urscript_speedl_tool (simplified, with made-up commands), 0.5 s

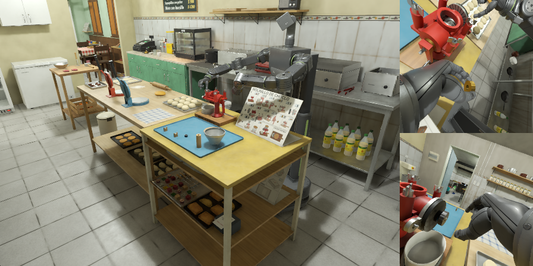R 12 566 2036, -8 79 -61, -67 -50 -55, 32, tips 12 9 105, 12 70 105, 5 37 62, -8 34 55, -18 33 50. L 279 541 1897, 57 36 74, 72 -65 -24, 22, tips 13 -21 105, 20 -56 105, 6 -57 105, -8 -36 47, -18 -35 43. Base. Camera 765, -1 42 91, 100 3 0

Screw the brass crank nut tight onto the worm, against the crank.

right: speedl(in_tool([0.000, 0.000, 0.000, 0.00, 0.00, 0.00]), a=5)
right: rq_move(154)
right: set_thumb([0.000, 0.000, 0.000])
right: set_index([0.000, 0.000, 0.000])
right: set_middle([0.000, 0.000, 0.000])
right: set_ring([0.000, 0.000, 0.000])
right: set_little([0.000, 0.000, 0.000])
left: speedl(in_tool([-0.030, -0.049, -0.062, 0.10, 0.55, -0.44]), a=5)
left: rq_move(232)
left: set_thumb([0.000, 0.000, 0.000])
left: set_index([0.000, 0.000, 0.000])
left: set_middle([0.000, 0.000, 0.000])
left: set_ring([0.000, 0.000, 0.000])
left: set_little([0.000, 0.000, 0.000])
set_base([0.000, 0.000, 0.000])
